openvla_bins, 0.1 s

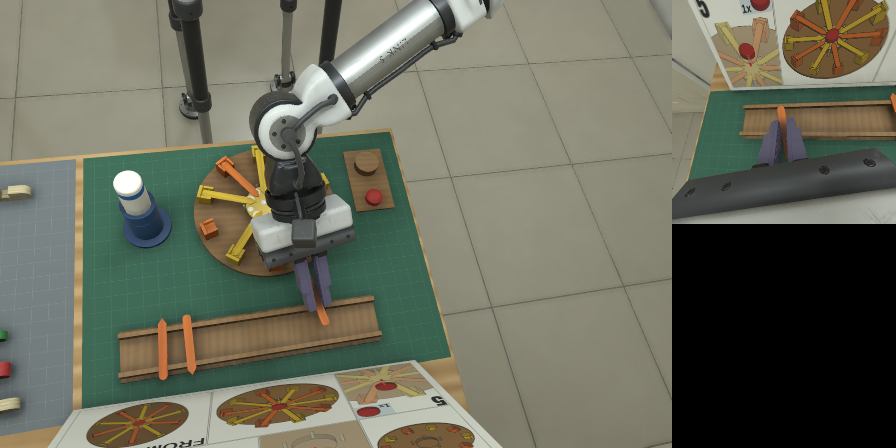R -24 93 667, 15 89 44, -92 29 -27, 9. Camera 694, 12 -43 -90

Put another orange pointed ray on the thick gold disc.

126 112 133 132 114 99 15
